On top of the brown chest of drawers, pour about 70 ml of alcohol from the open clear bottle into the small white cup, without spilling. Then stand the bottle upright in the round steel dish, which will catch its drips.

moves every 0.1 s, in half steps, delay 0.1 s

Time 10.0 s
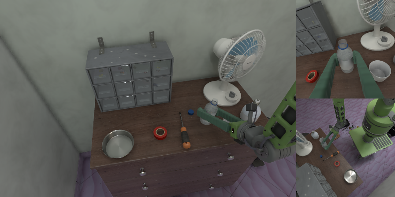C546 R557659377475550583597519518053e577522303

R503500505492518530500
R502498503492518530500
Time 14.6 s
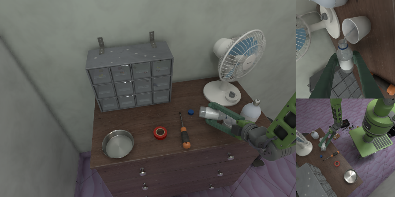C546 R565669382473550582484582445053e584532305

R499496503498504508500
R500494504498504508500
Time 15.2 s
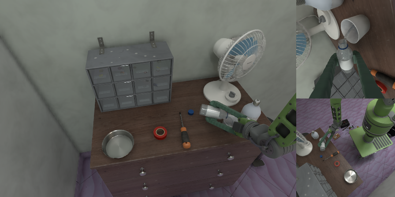C546 R566668383473550582473578444053e584531304

R502496503498504505500
R502496503498504505500
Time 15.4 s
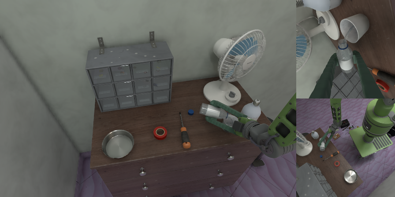C546 R566668384473550582470577443053e584530304

R501498502498504505500
R503498501498502505500
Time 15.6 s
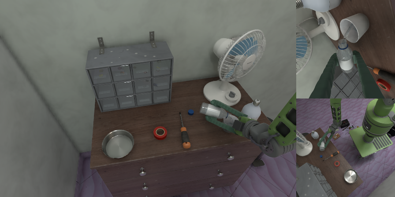C546 R566667384473550582468576443053e584530304

hold
R501498502499502503500
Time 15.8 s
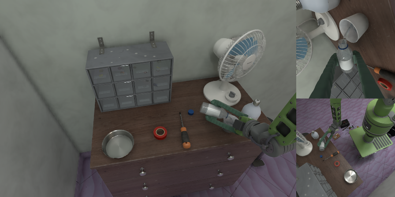C546 R566667384473550582466575443053e584530304

hold
hold
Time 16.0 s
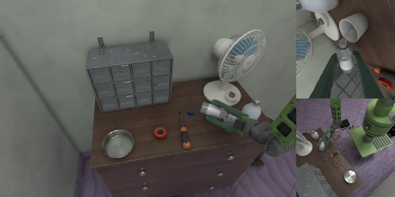C546 R566667384473550582465575443053e584530304

hold
hold
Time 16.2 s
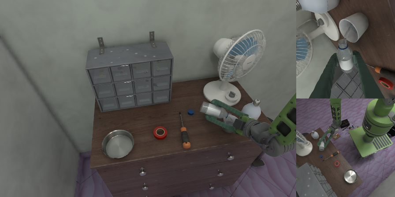C546 R566667384473550582465575443053e584530304

hold
hold
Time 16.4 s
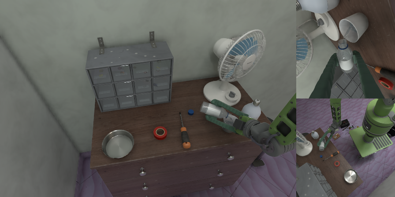C546 R566667384473550582465575443053e584530304

hold
hold
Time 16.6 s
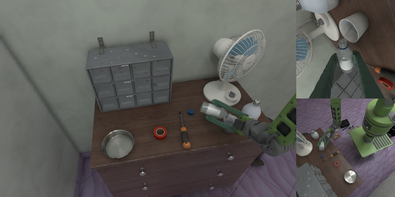C546 R566667384473550582465575443053e584530304

hold
hold
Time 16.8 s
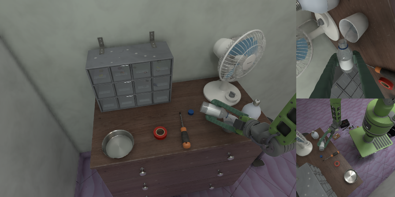C546 R566667384473550582465575443053e584530304

hold
hold
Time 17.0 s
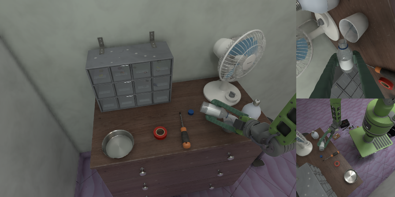C546 R566667384473550582465575443053e584530304

hold
hold
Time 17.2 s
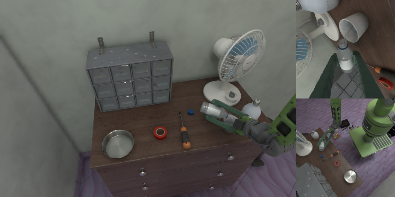C546 R566667384473550582465575443053e584530304

hold
hold
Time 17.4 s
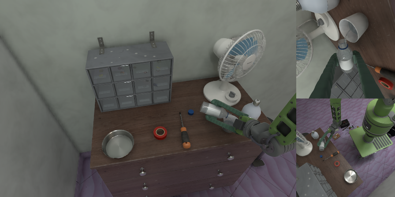C546 R566667384473550582465575443053e584530304

R499502498502498495500
R497504495504494491500
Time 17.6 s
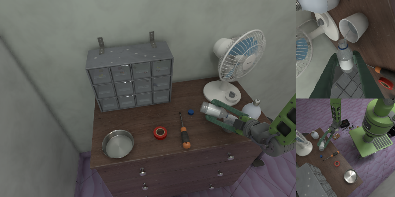C546 R566667384473550582465575443053e584530304

R493508492505490484500
R494510490506486478500
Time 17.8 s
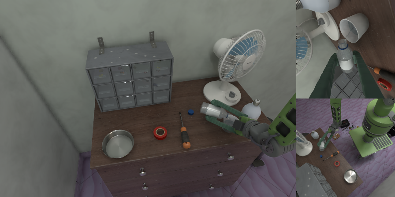C546 R566668383473550582470577444053e584531304

R494510490509484475500
R496510489509484475500
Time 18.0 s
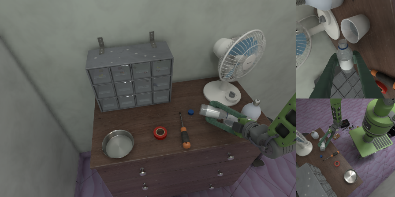C546 R565669382473550582481581444053e584532305

R496512489509484475500
R496510489508484473500
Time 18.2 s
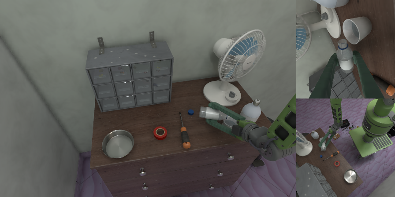C546 R565670381473550582492584446053e584533305

R499508489509484475500
R499506489510486476500
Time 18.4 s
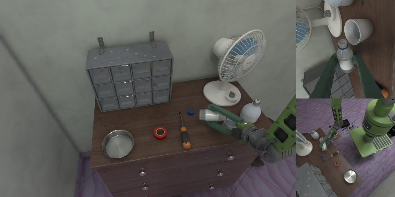C546 R564671380473550582505586449053e584534305

R501506493506490483500
R498504497503492489500
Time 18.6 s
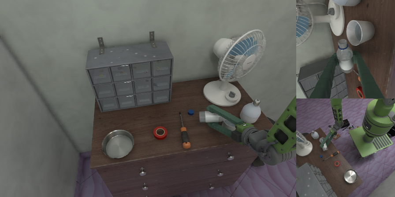C546 R564672379473550582514587452053e585534305

R499502498502496495500
hold
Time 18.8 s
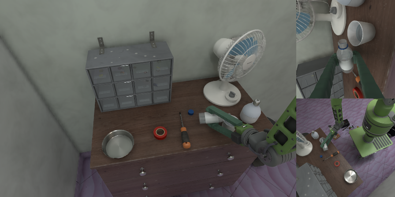C546 R564672378473550582518587453053e585535305

hold
hold
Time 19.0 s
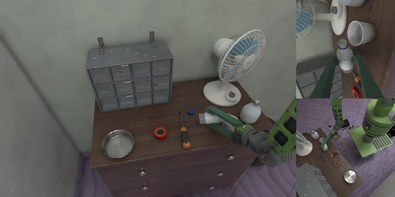C546 R564672378473550582519587454053e585535305

R498494501501498497500
R494490501502496495500
